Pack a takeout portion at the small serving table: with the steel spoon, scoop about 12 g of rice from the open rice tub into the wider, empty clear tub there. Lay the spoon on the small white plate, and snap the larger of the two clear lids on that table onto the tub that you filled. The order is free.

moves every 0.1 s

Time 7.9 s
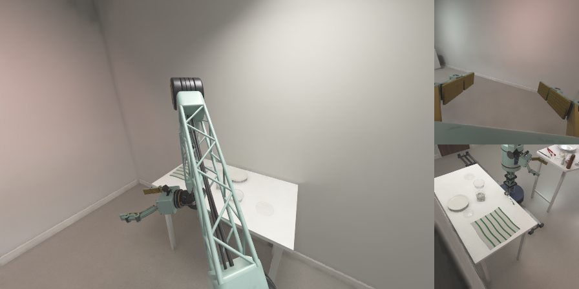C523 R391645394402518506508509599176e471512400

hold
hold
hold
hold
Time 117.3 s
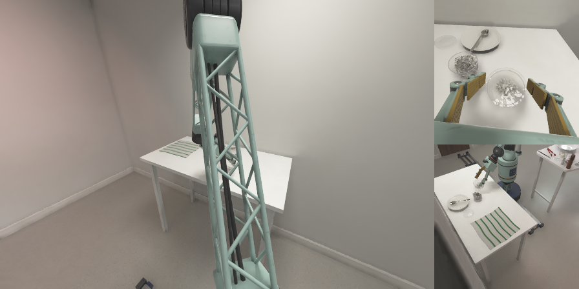C523 R513624470543574551577500436123e495468356

R500500500
hold
hold
R500498500
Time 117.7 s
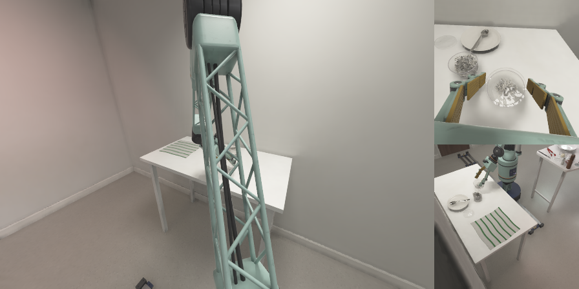C523 R513624470543574552577500436123e495468356

R499496499
R499498499
R499502499
R500507500
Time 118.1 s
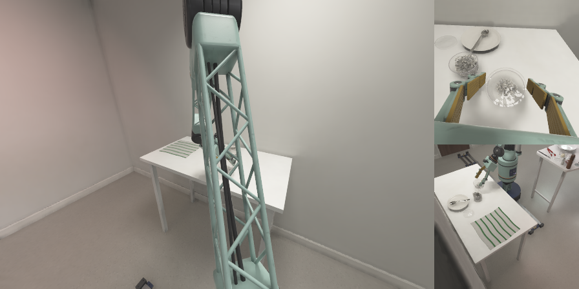C523 R513623470543574551577500436123e495468355

R500508500
R500508500
R500507500
R500507500
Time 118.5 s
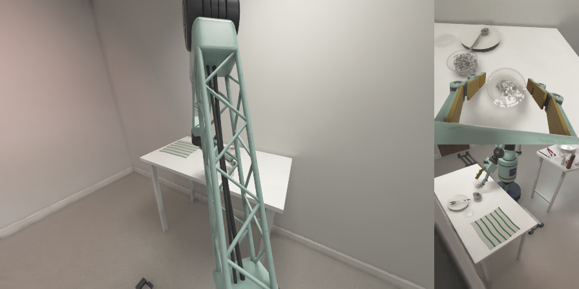C523 R513626470543574552577501436123e494469358

R500508500
R500509500
R500510500
hold
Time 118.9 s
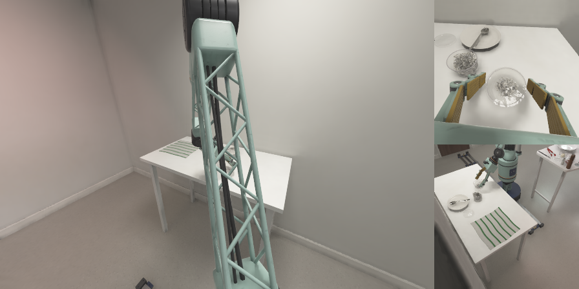C523 R513627470543574552577501436123e494470358

hold
hold
R501503500
R501499500
R500494500
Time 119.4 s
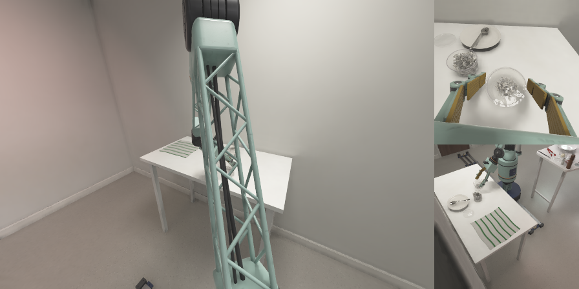C523 R513627470543574552577501436122e494469358

R500491500
R500492500
hold
hold
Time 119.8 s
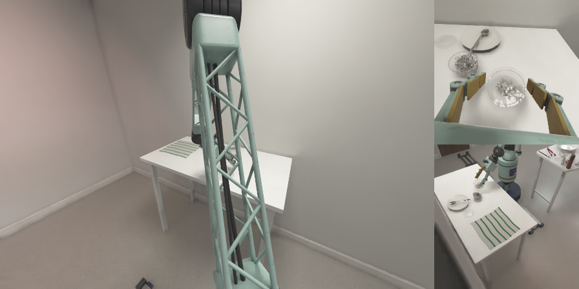C523 R513624470543574551577500436122e495468356

hold
R502501499503500500500
R503502498507500500500
R502503499506499499500
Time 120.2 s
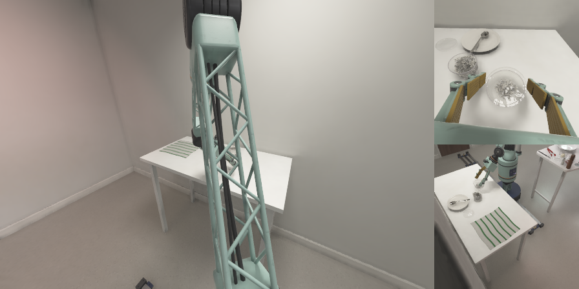C523 R514624470543572554576503436122e495468356

R500504499503499499500
R500503501
R501501502
R502500502
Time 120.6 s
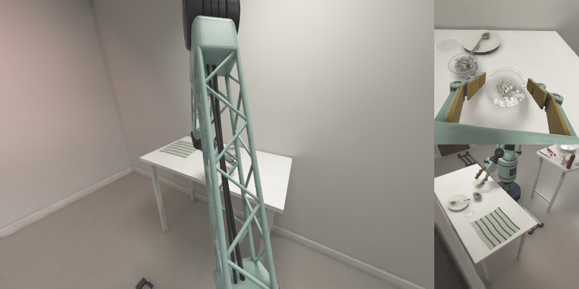C523 R514625470543570557577504436122e494469357

R502501502
R502502501498500502500
R501503501496500504500
R500503500495500505500
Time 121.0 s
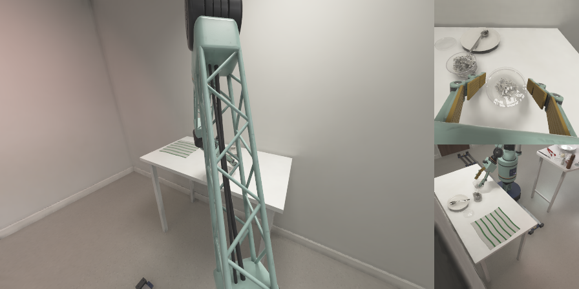C523 R515626470542573555577504436122e496469357

R499504500495500504500
R499505500
R500507500
R500507500
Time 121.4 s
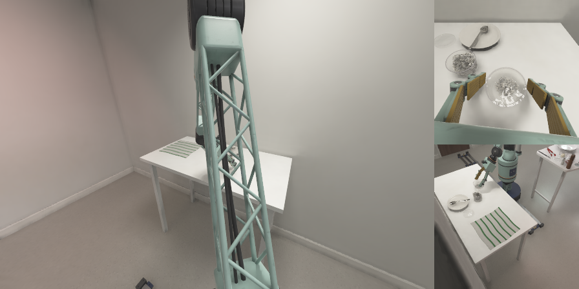C523 R514627471539576552577505436122e497469357

R500508500
R500508500499500500500
hold
hold
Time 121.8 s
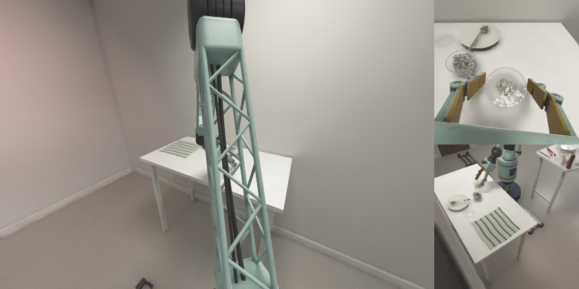C523 R514628471539576552577505436122e497469357

hold
R500503500
R500498500
R500494500
R500491500
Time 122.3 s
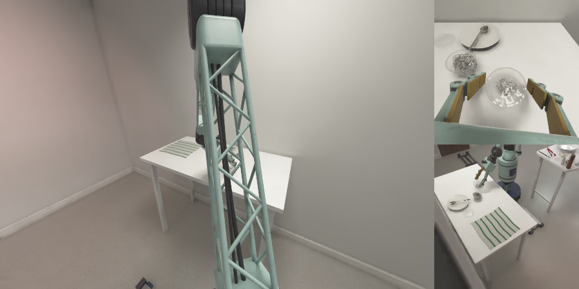C523 R514627470539577551577504436122e497468356

R500493500
hold
hold
hold
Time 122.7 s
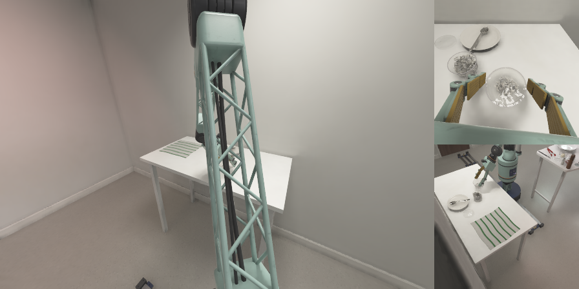C523 R514625470539577551577504436122e498468355

R500503500
R500505500
R500507500
R500506500500500500527
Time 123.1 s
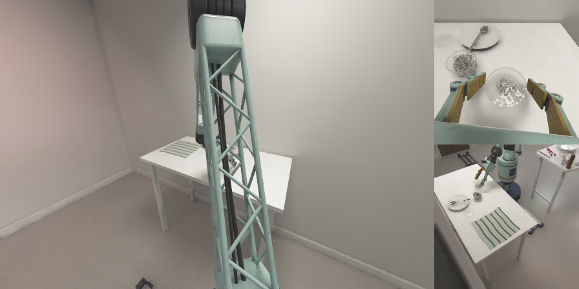C523 R514626470539577551577504436122e497468356

R500504500
hold
hold
hold
hold
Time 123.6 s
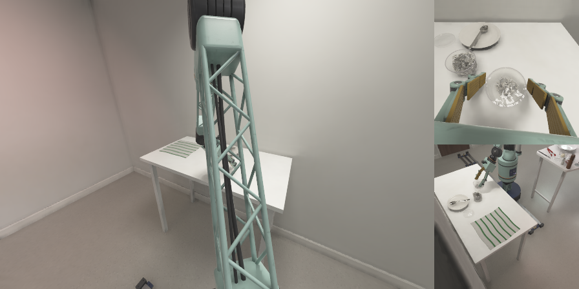C523 R514627470539577551577504436122e497469357

hold
hold
hold
hold
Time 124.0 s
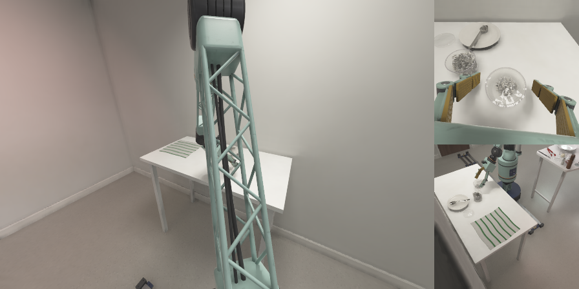C523 R514627470539577551577504436150e497469357

hold
R499497499
R498492498500500500509
R496484495
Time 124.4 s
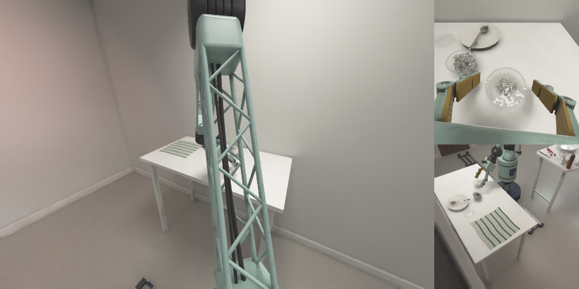C523 R514626470539577551577504436151e497468356

R494478492500500500516
R490472487
R486468484500500500507
R484468482
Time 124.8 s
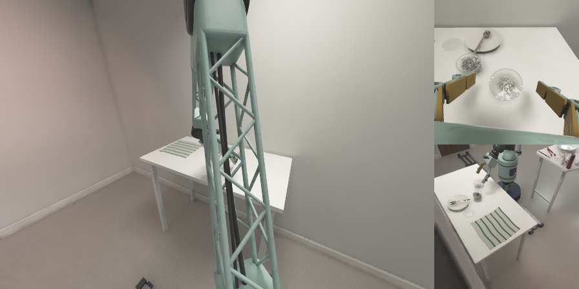C523 R510615465538576552577505436174e497463345

R484470482
R488478486
R492486491
R497495496
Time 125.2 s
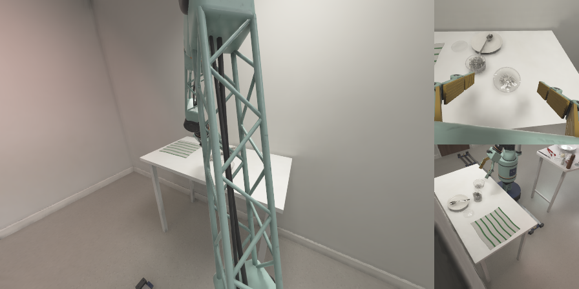C523 R505605459538576552577505436174e498459334

hold
hold
hold
hold
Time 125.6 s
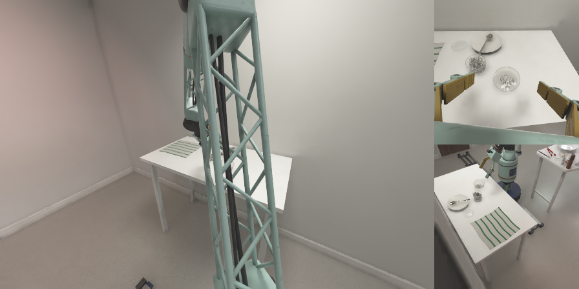C523 R505605459539577551577504436174e498458334

hold
hold
hold
hold
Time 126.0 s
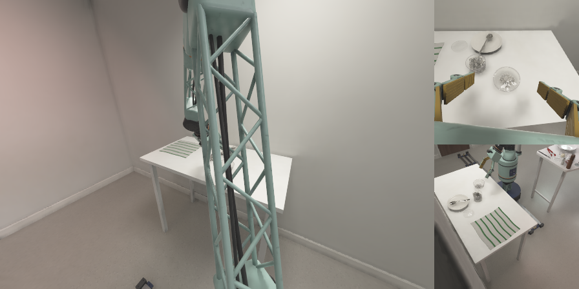C523 R505605459539577551577504436174e498458334

hold
hold
hold
hold
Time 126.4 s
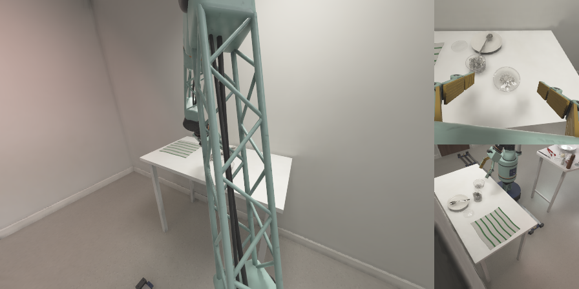C523 R505605459539577551577504436174e498458334

done
